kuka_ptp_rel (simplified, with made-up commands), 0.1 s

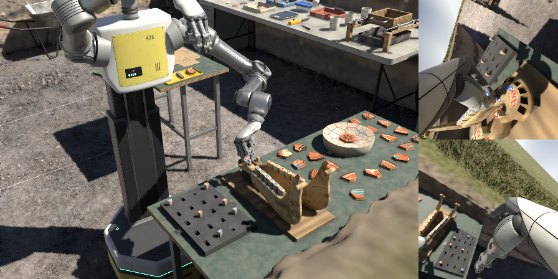R joints 117 38 -62 89 -96 101 -105, 529 56 604, 0 0 -100, 100 0 0, 104, tips 9 -10 133, 25 112 135, 7 113 135, -11 113 131. L joints 11 52 -28 124 60 -55 -48, 543 240 99, 43 0 -91, -9 100 -4, 0, tips 17 -39 134, 17 -62 135, 7 -48 67, -11 -46 60. Torso joints 811. Base. Camera 1727 -537 1055, -76 39 -52, 48 88 -5

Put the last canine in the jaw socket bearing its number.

L: PTP_REL {A1 -0.08, A2 -0.15, A3 -0.15, A4 -0.18, A5 -0.17, A6 0.14, A7 -0.13}
L: GRIP(0.1)
